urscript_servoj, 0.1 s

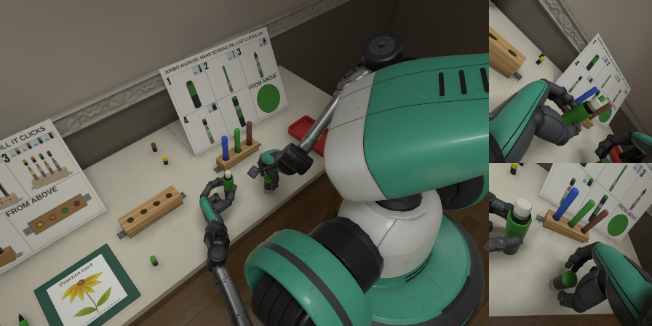R joints 111 33 -120 132 -130 86 -54, 399 -81 857, 0 0 -100, 94 -35 0, 42, tips 15 18 124, 23 75 125, 7 75 125, -10 41 65, -22 40 59. L joints -10 13 -13 114 90 -21 9, 456 31 869, 26 -97 0, -97 -26 0, 22, tips 15 -27 124, 24 -65 125, 4 -65 125, -11 -43 56, -22 -42 51. Torso joints 229. Base. Camera -38 385 1663, 50 -42 -75, -66 -75 -1
servoj([1.9382, 0.5719, -2.0921, 2.3015, -2.2612, 1.5064, -0.9402]) # right
rq_move(143) # right
set_thumb([0.015, 0.018, 0.124]) # right
set_index([0.023, 0.075, 0.125]) # right
set_middle([0.007, 0.075, 0.125]) # right
set_ring([-0.010, 0.041, 0.065]) # right
set_little([-0.022, 0.040, 0.059]) # right
servoj([-0.1767, 0.2353, -0.2198, 1.9946, 1.5743, -0.3703, 0.1510]) # left
rq_move(195) # left
set_thumb([0.015, -0.027, 0.124]) # left
set_index([0.024, -0.065, 0.125]) # left
set_middle([0.004, -0.065, 0.125]) # left
set_ring([-0.011, -0.043, 0.056]) # left
set_little([-0.022, -0.042, 0.051]) # left
set_torso([0.229])
set_base([0.000, 0.000, 0.0000])

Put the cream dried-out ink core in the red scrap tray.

servoj([1.9957, 0.5517, -1.9589, 2.2788, -2.0440, 1.6455, -0.8810]) # right
rq_move(145) # right
set_thumb([0.015, 0.019, 0.124]) # right
set_index([0.023, 0.074, 0.125]) # right
set_middle([0.007, 0.074, 0.125]) # right
set_ring([-0.010, 0.040, 0.066]) # right
servoj([-0.1773, 0.2347, -0.2203, 1.9897, 1.5749, -0.3717, 0.1485]) # left
rq_move(234) # left
set_thumb([0.016, -0.065, 0.107]) # left
set_index([0.021, -0.045, 0.117]) # left
set_middle([0.005, -0.046, 0.116]) # left
set_little([-0.022, -0.041, 0.051]) # left
set_base([0.000, 0.000, -0.0001])
